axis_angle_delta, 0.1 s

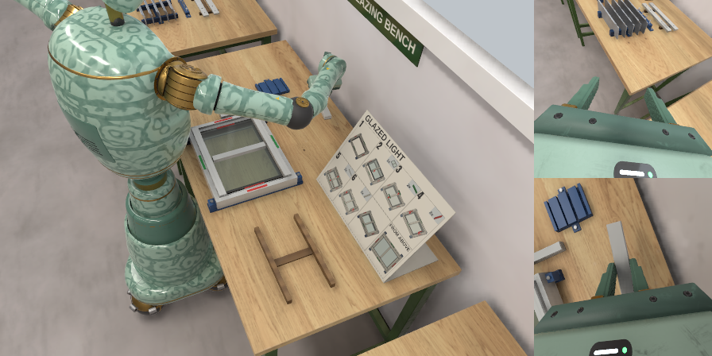R 582 -334 970, 30 37 -88, 77 -63 0, 25. L 341 506 1005, 74 35 -58, 42 -91 -2, 80. Base. Camera -552 -998 2017, 50 41 -76, 63 -78 0

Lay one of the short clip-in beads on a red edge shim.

right position: 0.0 0.0 0.0; rotation: -0.61 -0.67 -0.41 0.1; gripper: 0.0
left position: 0.0 0.0 0.0
base: -0.1 0.3 0.0
